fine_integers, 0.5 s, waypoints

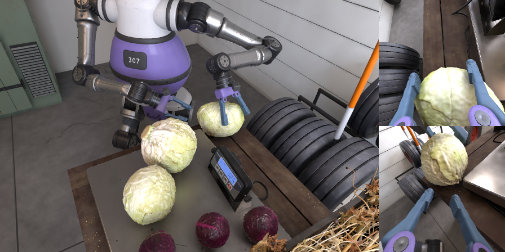R 320 288 67, -18 89 -41, 87 -5 -48, 38. L 340 493 116, 38 49 -78, 80 -60 2, 100. Camera 1106 522 739, -71 -20 -67, -29 96 2
32040,28755,6700,-16735,-11539,-5210,3800,34023,49328,11619,-24391,-12300,-8608,10000

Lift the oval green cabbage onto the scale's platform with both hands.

32056,28792,6662,-16666,-11644,-5328,3800,34890,50721,11156,-24377,-12148,-8431,10000
